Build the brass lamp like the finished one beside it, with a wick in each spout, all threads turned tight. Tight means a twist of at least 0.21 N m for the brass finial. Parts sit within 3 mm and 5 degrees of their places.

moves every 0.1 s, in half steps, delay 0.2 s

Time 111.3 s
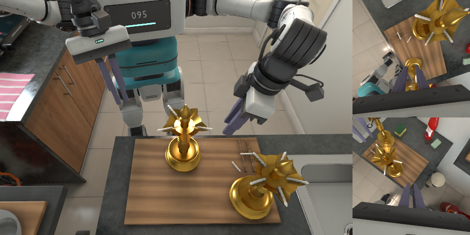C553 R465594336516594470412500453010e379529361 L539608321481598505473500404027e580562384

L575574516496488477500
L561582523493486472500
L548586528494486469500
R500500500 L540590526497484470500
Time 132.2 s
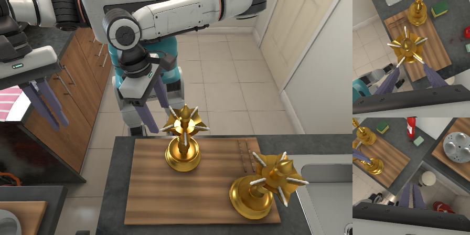C553 R431595316516594470412500453010e354545371 L490610332520598494470500405083e544544370

L498500501
hold
hold
hold
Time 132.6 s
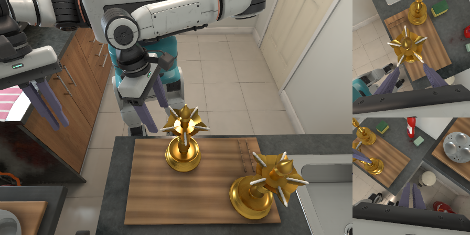C553 R431595316516594470412500453010e354545371 L489610333520598494470500405083e543544370

hold
hold
hold
R500500500500500500540 L494486506
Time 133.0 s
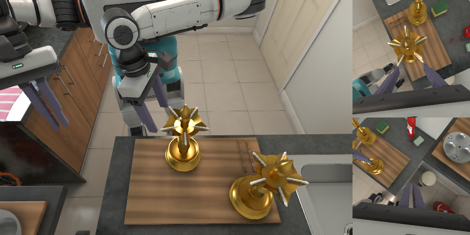C553 R431595316516594470412500453010e354545371 L489610333520598494470500405083e543544370

R500500500500500500540 L494472515500502500500
R500500500500500500540 L517468531499506498500
R500500500500500500540 L549470548499508498500e557472528
R502500499500500500540 L570470557499510498500
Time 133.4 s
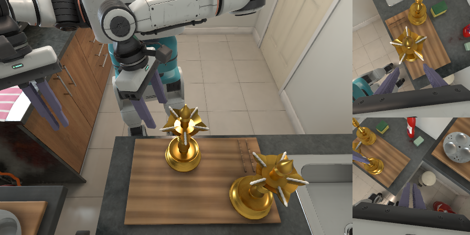C553 R431595316516594470412500453010e354545371 L489606335520598493469500405083e543542371

R500500500500500500540 L578472558500512496500
R500500500500500500540 L579474552500512496500e572468556
R500500500500500500540 L582474546500512496500e572470563
R500498500500502500537 L589474542501514493500e572488561
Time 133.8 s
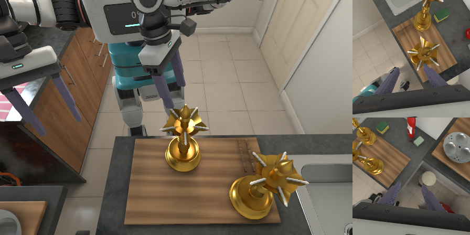C553 R431595316516594470412500453084e354545371 L504600347522597490461499408083e558537378

L592476534501514493500
R500500500 L593476528499514494500e570500569
L594476526498514492540e567496580
L594478526498516492540e564510579
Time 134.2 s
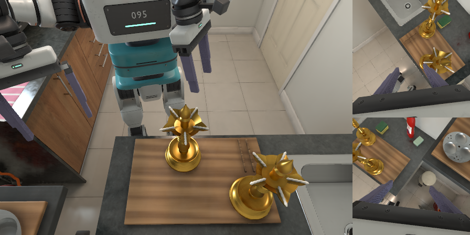C553 R431595316516594470411500454128e355545371 L524594355524596486451499413083e574534392

L591478525497518495540e564528574
L587480525498520497540e558538571
L577484524500518496540e546536566
L555488517500514496500
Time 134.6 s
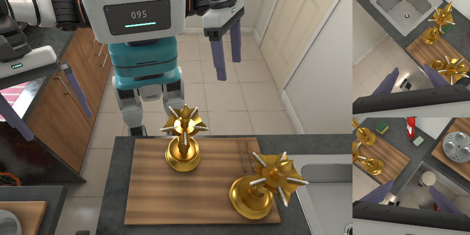C553 R431594316516594470411500454128e354545371 L544589361525595480440499420099e589536410

L533492509498510497500
L515494503499504498500
L505498502
hold
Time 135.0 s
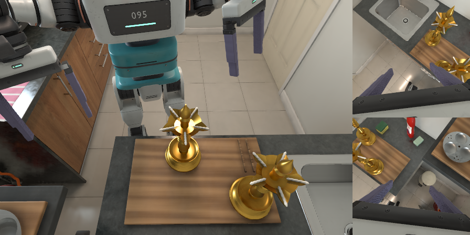C553 R431595316516594470411500454128e355545371 L555587364525594476432499427128e597543422

hold
hold
R517500490501492497460 L500500500500500500460
R534502479503484496460e520490482 L500500500500500500460
R554506470504478495460 L501500497500500500460
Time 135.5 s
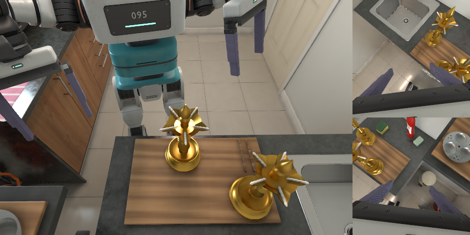C553 R431595316517594470412500453128e355545371 L555587364525594477432500427128e598544422

R572506465503470494500 L498502497
R583510463505466493500 L486508492498500505500
R587516468505466493460 L472514483496498514460
R589520476505464493470 L456522474495496523468
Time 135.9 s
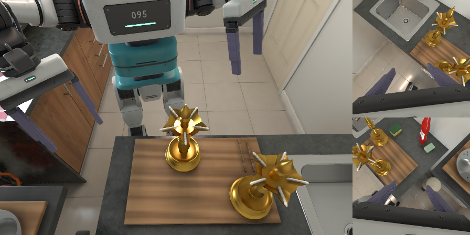C553 R445596309525594477423505436095e362543364 L555587364525594476432499427101e597543422

R591522482507464492500 L442528466491496530500
R591526486507466492500e573512458 L434532459489498534500
R591530491506466494500e577514462 L431532458489498534500
R591528495506464494500 L431530458487498535500
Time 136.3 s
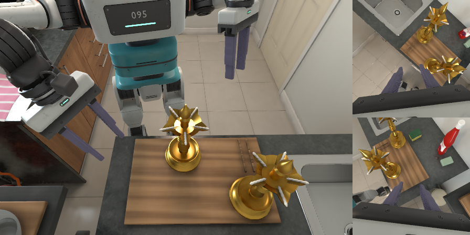C553 R465600304535593491444514419058e377546352 L544592357508596472436483425058e598545419

R590522501506464494500 L430530456487500535500
R584510508507466496500 L430530456486502533500
R581498515508466498500 L434528459485502531500e503520494
R579486523508466498500 L447528466488502525500
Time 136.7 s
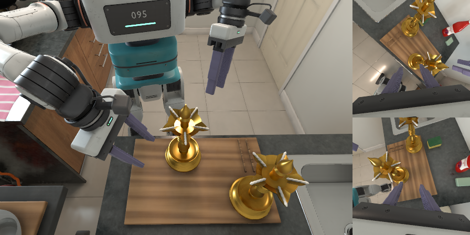C553 R485606304538592507468520407058e396551344 L529599348484592464444461427058e599550417

R574478526508466498500 L459530472491502516500
R560486526508472498500 L473532476494502510500
R547500522506482499500 L485532481
R531516515502492499500 L490528485
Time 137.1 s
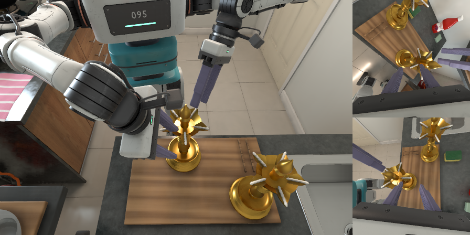C553 R502603309536590523494527404058e420553342 L518606341469585457450448431058e599554414

R517528511500498500500 L492520490
R510530506 L494512494
R508524507
R505512504
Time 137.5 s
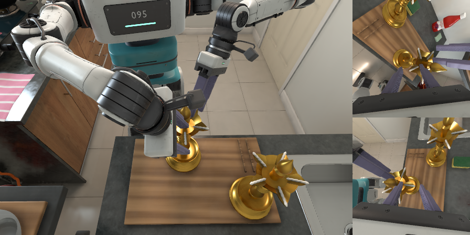C553 R508607312534590527500529404058e429556344 L515612338468585457450447432058e598557410

hold
R499500498
hold
hold
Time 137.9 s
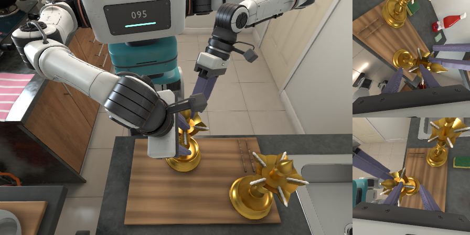C553 R509609313534590527500529404058e429558343 L515612338468585457450447432058e598557410

hold
R504506503 L499506498
R506512503 L497510495
R506512503 L496512493
R504510503 L496510493
hold
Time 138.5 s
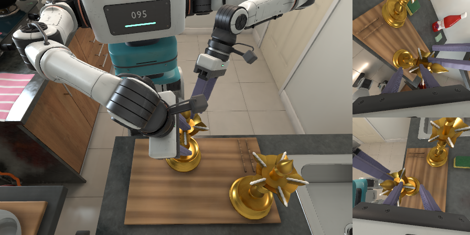C553 R509611313534590527500529404058e429558343 L515613337468585457450447432058e598557409

L500502500
R500500496 L503500505
R501498490 L506498510
R501494493 L503494505
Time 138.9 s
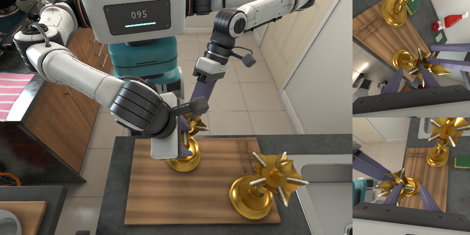C553 R510612314534590527500529404058e429559343 L515614336468585457450447432058e597557409

R500490500 L500490500
R496482500 L501482502
R491476496 L507476508
R489470492 L512472514
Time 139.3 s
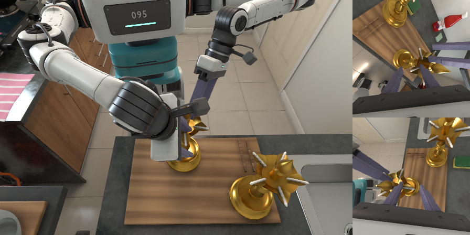C553 R510611312534590527500529404058e431559343 L515613337468585457450447432058e598557410

R488466491 L511470517
R488470491 L510472515
R492476493 L509476511
R495486496 L504486507
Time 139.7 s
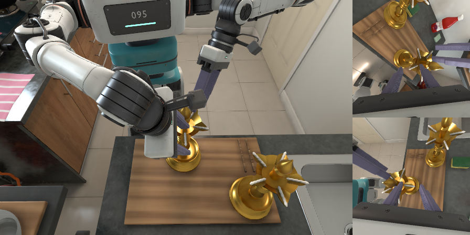C553 R507604311534590527500529404058e431556344 L517607340468584457450446432058e599556413

hold
hold
hold
hold
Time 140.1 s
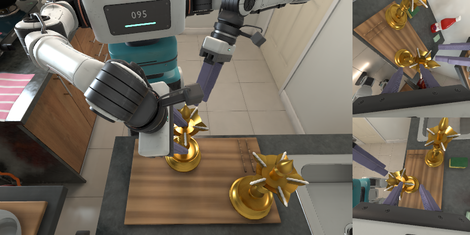C553 R506601310534590527500529404058e432554345 L518604342468585457450447432058e600556415

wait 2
R486490499500502500500 L508486507501500497500
R470482499500508500500 L516474516503500496500
R454490503497516499500 L526474522504498491500
R445506512497520499500 L534478525507498484500e501480513
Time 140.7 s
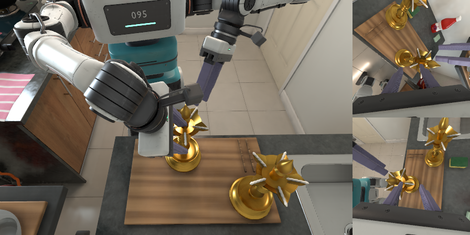C553 R505600310534590527499529404058e430554344 L519603342469585457450447432058e600555416

R437514519497522499500 L539482524508498482500e496476509
R431510529494524501500e381480511 L545484528511500478500
R424504540489526504500 L553482530511500474500
R419500547487528505500 L558478534511500471500
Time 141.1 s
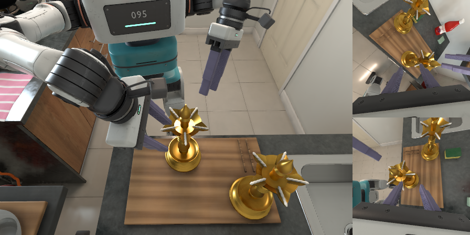C553 R493601312538590519485527405058e408552342 L526598347478589461446455429058e600552419

R414500552487530505540 L559478536512500468540
R409502550486530508540 L561478535512500468540
R405502548486528508540 L563478536510502469540
R410504543487526509540 L560478533509502470540
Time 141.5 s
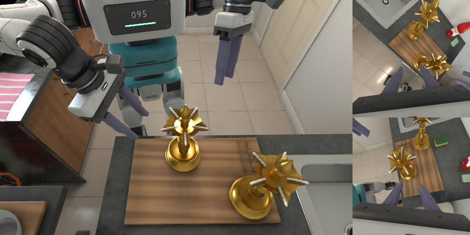C553 R476601321538592501463516408058e381546350 L539593355498595468438474426058e599548420

R414506539488524511540 L553480530509502470538
R431506529491518509530 L540484523508502477500
R454504516497512506500e471498530 L527490515504502486500e497490506
R477502508 L515496506502502492500
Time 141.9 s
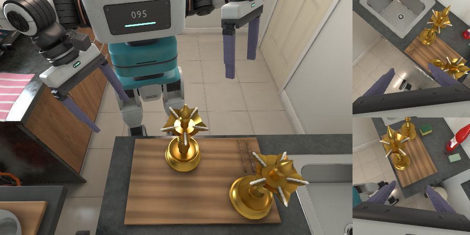C553 R456601331531593483444503417118e362545363 L552588362519595475433494426127e598545421

R493500504499502503500 L505498502
hold
hold
hold
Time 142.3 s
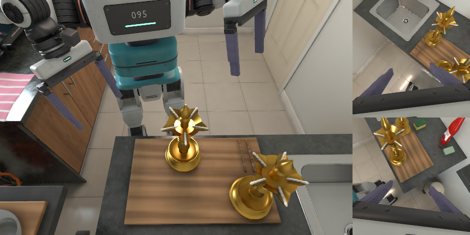C553 R449602333528594479439500421128e358545367 L555587364525594477432500427127e598544422

hold
hold
hold
hold
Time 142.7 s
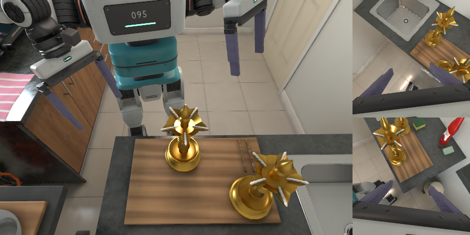C553 R449602333527594479439500421128e358545367 L555587364525594477432500427127e597543422

hold
hold
hold
hold
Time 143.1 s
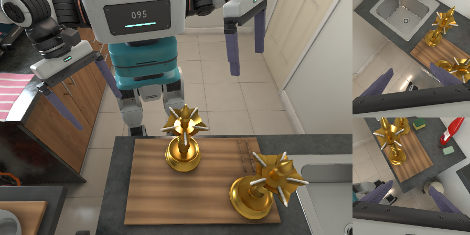C553 R449602333527594479439500421128e358545367 L555587364525594477432500427127e597543422

done
